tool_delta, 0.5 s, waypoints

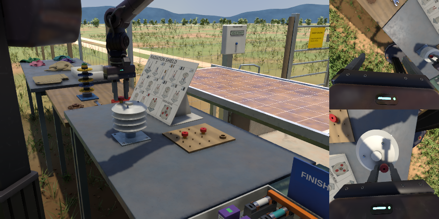R -168 276 986, 0 100 0, -85 0 -53, 31. L -527 -3 1223, 0 100 0, 94 0 -34, 110. Base. Camera 440, 0 32 95, 100 0 0

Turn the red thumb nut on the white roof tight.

R500500500500500366500 L500500500500500500500
